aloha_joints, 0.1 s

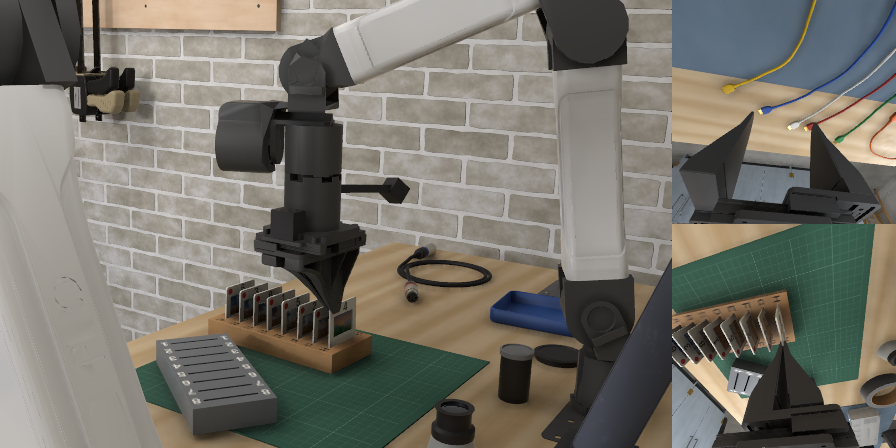R joints 23 8 107 66 89 -65, 336 -227 73, -1 1 -100, -100 5 1, 1. L joints 1 25 77 79 90 -1, 397 296 107, -1 0 -100, 4 100 0, 75. Camera -107 482 338, 52 -83 -21, -84 -54 3
[0.015, 0.437, 1.341, 1.374, 1.574, -0.020, 1.00, 0.393, 0.131, 1.868, 1.146, 1.562, -1.129, 0.02]

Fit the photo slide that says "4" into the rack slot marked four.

[0.015, 0.437, 1.341, 1.374, 1.574, -0.020, 1.00, 0.395, 0.128, 1.753, 1.254, 1.554, -1.088, 0.00]
